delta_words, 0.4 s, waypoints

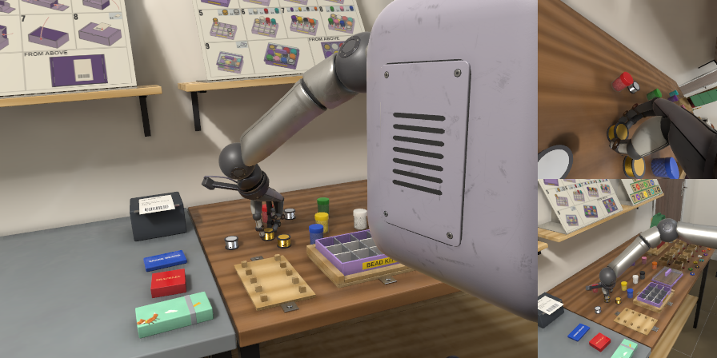R -26 345 860, 0 100 0, 57 0 82, 25, tips 12 19 105, 20 56 106, 6 57 105, -8 34 52. Base. Camera 367, -2 26 97, 100 7 0

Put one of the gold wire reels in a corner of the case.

R right 1 up 9 close 15t501509498i499495499m499496499r500501496 B500500500
